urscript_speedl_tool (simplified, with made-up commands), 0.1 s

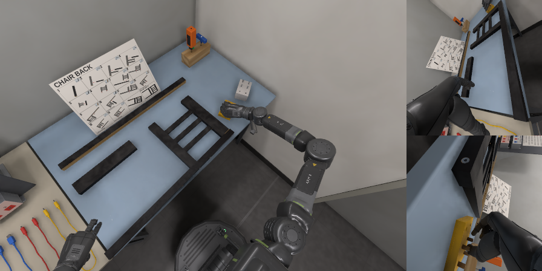R 184 894 601, -23 53 82, -96 0 -27, 11, tips 14 28 125, 16 65 126, 6 44 74, -10 40 67, -21 39 60. L -334 777 -50, -26 97 4, -16 0 -99, 96, tips 15 12 123, 24 -105 124, 6 -106 125, -10 -40 66, -21 -39 59. Base. Camera 930, 6 90 43, 100 -7 0

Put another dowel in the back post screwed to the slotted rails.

right: speedl(in_tool([-0.002, 0.008, 0.005, 0.00, 0.00, 0.00]), a=5)
right: rq_move(226)
right: set_thumb([0.000, 0.000, 0.000])
right: set_index([0.000, 0.000, 0.000])
right: set_middle([0.000, 0.000, 0.000])
right: set_ring([0.000, 0.000, 0.000])
right: set_little([0.000, 0.000, 0.000])
left: speedl(in_tool([0.000, 0.000, 0.000, 0.00, 0.00, 0.00]), a=5)
left: rq_move(1)
left: set_thumb([0.000, 0.000, 0.000])
left: set_index([0.000, 0.000, 0.000])
left: set_middle([0.000, 0.000, 0.000])
left: set_ring([0.000, 0.000, 0.000])
left: set_little([0.000, 0.000, 0.000])
set_base([0.000, 0.000, 0.00])
